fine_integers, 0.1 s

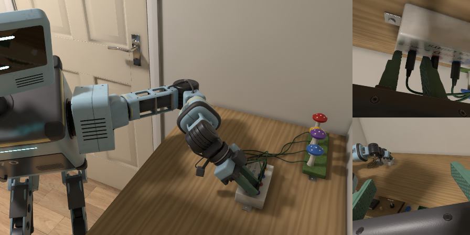R 405 -111 316, 23 97 -7, 97 -22 11, 110. L 373 671 55, 43 65 -63, -84 55 -1, 28. Base. Camera 921 326 685, -82 18 -55, 21 98 1
40546,-11129,31590,-13915,-12298,-14175,11000,37279,67128,5480,-10974,20271,5142,2833,0,0,0

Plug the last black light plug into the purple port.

40547,-11128,31583,-13915,-12298,-14175,11000,36759,66371,6331,-10981,20279,5138,2833,7,-2,-2
